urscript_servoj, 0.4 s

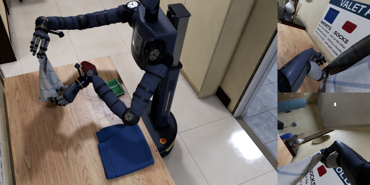R joints 75 13 -48 69 122 -46 -81, 640 104 1192, 42 76 -49, -31 63 71, 0, tips 17 45 123, 23 52 126, 8 48 126, -13 47 122, -27 48 109. L joints 42 33 -57 114 -19 -90 151, 626 171 970, 90 -28 -35, -30 -95 0, 26, tips 15 -26 124, 21 -67 125, 4 -67 125, -12 -66 122, -28 -67 109. Torso joints 654. Base. Camera 552 1165 2046, -25 -62 -74, -95 31 6
servoj([1.3119, 0.2315, -0.8382, 1.2023, 2.1216, -0.8011, -1.4201]) # right
rq_move(255) # right
set_thumb([0.017, 0.045, 0.123]) # right
set_index([0.023, 0.052, 0.126]) # right
set_middle([0.008, 0.048, 0.126]) # right
set_ring([-0.013, 0.047, 0.122]) # right
set_little([-0.027, 0.048, 0.109]) # right
servoj([0.7369, 0.5777, -0.9999, 1.9920, -0.3299, -1.5785, 2.6340]) # left
rq_move(186) # left
set_thumb([0.015, -0.026, 0.124]) # left
set_index([0.021, -0.067, 0.125]) # left
set_middle([0.004, -0.067, 0.125]) # left
set_ring([-0.012, -0.066, 0.122]) # left
set_little([-0.028, -0.067, 0.109]) # left
set_torso([0.654])
set_base([0.000, 0.000, 0.0000])

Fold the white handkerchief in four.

servoj([1.3117, 0.2319, -0.8383, 1.2031, 2.1212, -0.8001, -1.4197]) # right
set_thumb([0.020, 0.073, 0.108]) # right
set_index([0.019, 0.032, 0.117]) # right
set_middle([0.005, 0.038, 0.120]) # right
servoj([0.7336, 0.5685, -1.0040, 1.9954, -0.3386, -1.5886, 2.6331]) # left
rq_move(217) # left
set_thumb([0.015, -0.032, 0.124]) # left
set_index([0.021, -0.059, 0.125]) # left
set_middle([0.004, -0.060, 0.125]) # left
set_ring([-0.012, -0.058, 0.122]) # left
set_little([-0.028, -0.059, 0.109]) # left
set_base([0.000, 0.000, 0.0002])
